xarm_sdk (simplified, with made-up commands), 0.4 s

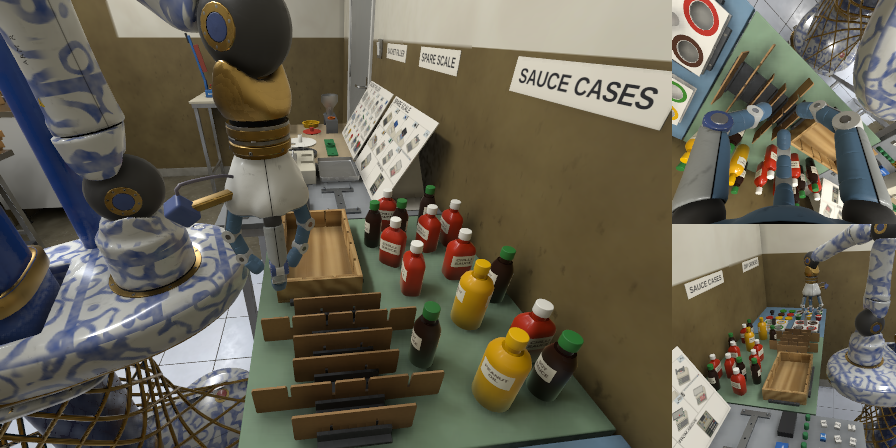R 237 -259 218, -1 0 -100, 13 99 0, 34, tips 0 -25 147, 22 12 147, -22 12 147. Base. Camera 180 -561 465, 36 77 -53, 91 -42 0
arm.set_servo_cartesian([236.9, -259.0, 217.6, -179.9, -0.4, 172.3])
arm.set_gripper_position(201)
arm.move_thumb(0.0, -24.8, 146.7)
arm.move_index(21.6, 12.2, 146.7)
arm.move_middle(-21.6, 12.2, 146.7)
base.move(0.0, 0.0, 0.0)

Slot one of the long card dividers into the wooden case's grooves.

arm.set_servo_cartesian([305.0, -240.5, 150.8, -179.9, 0.3, 164.7])
arm.set_gripper_position(205)
arm.move_thumb(0.0, -25.0, 146.1)
arm.move_index(22.0, 13.0, 146.5)
arm.move_middle(-22.0, 13.0, 146.5)
base.move(-0.2, 0.1, 0.0)
